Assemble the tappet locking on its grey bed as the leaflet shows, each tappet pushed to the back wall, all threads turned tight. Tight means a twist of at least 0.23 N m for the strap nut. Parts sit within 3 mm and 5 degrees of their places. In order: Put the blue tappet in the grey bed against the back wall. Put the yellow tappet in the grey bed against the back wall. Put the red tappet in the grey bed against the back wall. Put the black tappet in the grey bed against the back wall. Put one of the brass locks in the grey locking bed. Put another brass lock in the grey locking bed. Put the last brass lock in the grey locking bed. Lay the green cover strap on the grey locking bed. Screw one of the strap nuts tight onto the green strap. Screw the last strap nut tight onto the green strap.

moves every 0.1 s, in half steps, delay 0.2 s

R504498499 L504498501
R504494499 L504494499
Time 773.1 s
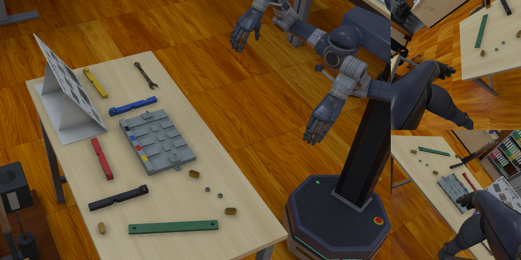C544 R559781667500600500433500426096t515488623i521606624m504606625r487607622l472604602e605788727 L610791557500600500567500574096t515512623i521394624m504394625r487393622l472396602e660791621

R504484501e500486500 L502484500e500486500
R504470501e500472500 L504470499e500472500
R504456501e498462498 L504458501e500462498
R504448499e495454497 L504448501e500454498
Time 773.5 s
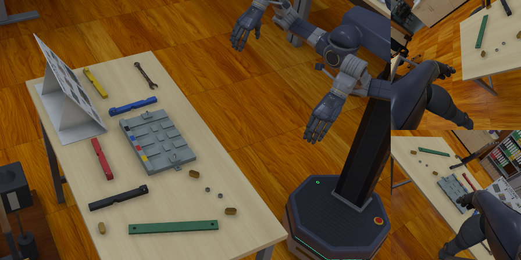C544 R559779667500600500433500426096t515488623i521606624m504606625r487607622l472604602e605786727 L610788557500600500567500574096t515512623i521394624m504394625r487393622l472396602e660790621

R502450500e498454498 L504450501e500452498
R502454500e500456500 L504454499e500456500
R504458501e500460500 L502460500e500460500
R504460501e500462500 L502460500e500462500
